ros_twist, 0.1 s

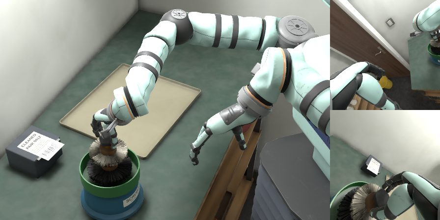R 568 -187 230, 0 -1 -100, 41 -91 0, 49, tips 13 8 105, 18 69 105, 3 70 105. L 407 137 445, 0 0 -100, -100 0 0, 81, tips 13 10 103, 18 -89 104, 3 -90 105. Base. Camera 721 784 1147, -23 -73 -64, -95 30 0

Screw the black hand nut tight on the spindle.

right_twist: {linear: {x: 0.001, y: 0.001, z: -0.006}, angular: {x: 0.00, y: 0.00, z: 1.34}}
right_gripper: {position: 0.048}
right_thumb: {thumb_x: 0.000, thumb_y: 0.000, thumb_z: 0.000}
right_index: {index_x: 0.000, index_y: 0.000, index_z: 0.000}
right_middle: {middle_x: 0.000, middle_y: 0.000, middle_z: 0.000}
left_twist: {linear: {x: 0.000, y: 0.000, z: 0.000}, angular: {x: 0.00, y: 0.00, z: 0.00}}
left_gripper: {position: 0.081}
left_thumb: {thumb_x: 0.000, thumb_y: 0.000, thumb_z: 0.000}
left_index: {index_x: 0.000, index_y: 0.000, index_z: 0.000}
left_middle: {middle_x: 0.000, middle_y: 0.000, middle_z: 0.000}
cmd_vel: {linear: {x: 0.000, y: 0.000}, angular: {z: 0.00}}
